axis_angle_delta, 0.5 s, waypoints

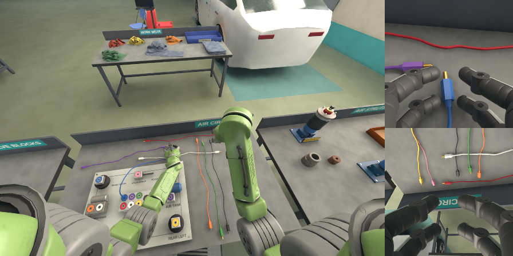R 468 -123 384, 47 -8 -88, 1 100 -8, 19, tips 18 -18 147, 18 18 147, -18 17 147, -18 -17 147. L 604 164 33, 76 21 -61, 26 -96 0, 19, tips 18 18 146, 18 -17 147, -18 -17 147, -18 18 147. Base. Camera 108 3 890, 63 2 -78, 3 -100 0

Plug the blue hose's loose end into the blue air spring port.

right position: 0.0 0.0 0.0; gripper: 2.0; thumb: 0.0 0.0 0.0; index: 0.0 0.0 0.0; middle: 0.0 0.0 0.0; ring: 0.0 0.0 0.0
left position: -0.1 -0.1 -0.7; rotation: -0.02 0.27 0.96 1.4; gripper: 2.0; thumb: 0.0 0.0 0.0; index: 0.0 0.0 0.0; middle: 0.0 0.0 0.0; ring: 0.0 0.0 0.0
base: 0.0 0.0 0.0
